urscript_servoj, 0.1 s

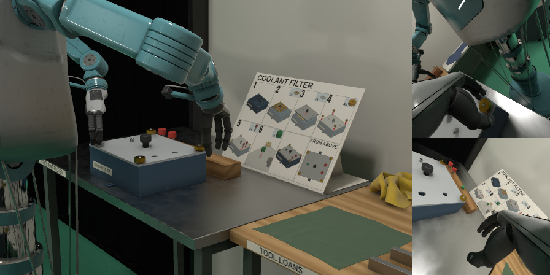R joints 42 72 -64 120 47 -44 32, 416 -284 147, 0 0 -100, 91 41 0, 49, tips 16 15 124, 23 79 125, 6 79 125. L joints 85 45 -119 112 107 -37 -64, 303 125 109, 0 1 -100, 38 93 1, 47, tips 15 -16 124, 24 -77 125, 6 -77 126. Torso joints 418. Base. Camera -445 -1349 511, 60 76 -24, 79 -62 0
servoj([0.7317, 1.2568, -1.1124, 2.0871, 0.8142, -0.7687, 0.5649]) # right
rq_move(126) # right
set_thumb([0.016, 0.015, 0.124]) # right
set_index([0.023, 0.079, 0.125]) # right
set_middle([0.006, 0.079, 0.125]) # right
servoj([1.4748, 0.7852, -2.0744, 1.9540, 1.8733, -0.6450, -1.1202]) # left
rq_move(131) # left
set_thumb([0.015, -0.016, 0.124]) # left
set_index([0.024, -0.077, 0.125]) # left
set_middle([0.006, -0.077, 0.126]) # left
set_torso([0.418])
set_base([0.000, 0.000, 0.0000])

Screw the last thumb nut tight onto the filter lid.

servoj([0.7316, 1.2561, -1.1126, 2.0869, 0.8129, -0.7696, 0.5655]) # right
set_thumb([0.016, 0.016, 0.124]) # right
servoj([1.5329, 0.8352, -2.1871, 2.0610, 1.5811, -0.4293, -0.6452]) # left
rq_move(130) # left
set_index([0.024, -0.078, 0.125]) # left
set_middle([0.006, -0.078, 0.126]) # left
set_base([0.000, 0.000, -0.0001])
